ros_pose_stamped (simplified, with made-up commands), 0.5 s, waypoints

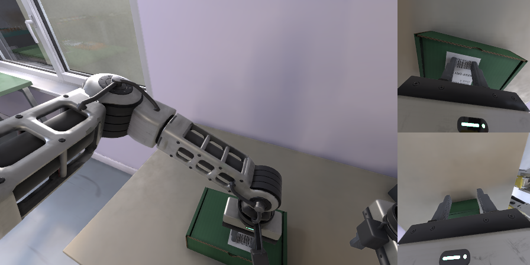R 319 -247 163, 0 0 -100, -100 9 0, 60. L 339 -37 87, 0 0 -100, 10 100 0, 36. Base. Camera 123 22 570, 76 20 -62, 25 -97 0
right_pose: {position: {x: 0.3186, y: -0.2475, z: 0.1632}, orientation: {x: -0.673, y: 0.739, z: -0.002, w: 0.001}}
right_gripper: {position: 0.0603}
left_pose: {position: {x: 0.3387, y: -0.0366, z: 0.0873}, orientation: {x: 0.049, y: 0.999, z: 0.000, w: 0.002}}
left_gripper: {position: 0.0358}
base: {forward: 0.0000, left: 0.0000, turn_left: 0.000}

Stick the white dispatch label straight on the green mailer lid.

right_pose: {position: {x: 0.3192, y: -0.2477, z: 0.1630}, orientation: {x: -0.674, y: 0.739, z: -0.003, w: 0.002}}
left_pose: {position: {x: 0.3591, y: -0.0044, z: 0.1706}, orientation: {x: 0.050, y: 0.999, z: 0.000, w: 0.000}}
left_gripper: {position: 0.0639}
base: {forward: -0.0005, left: 0.0000, turn_left: 0.000}
